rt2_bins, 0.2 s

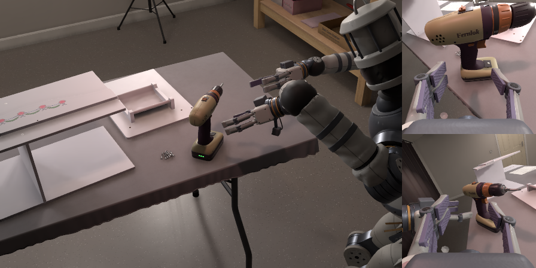R 482 -176 209, 64 77 1, 71 -59 -38, 70. L 529 -27 145, 87 6 -48, -4 -98 -20, 80. Camera 110 1237 1069, 31 -75 -59, -93 -36 -5

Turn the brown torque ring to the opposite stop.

0 128 128 128 128 128 128 106 123 127 130 128 128 128 86
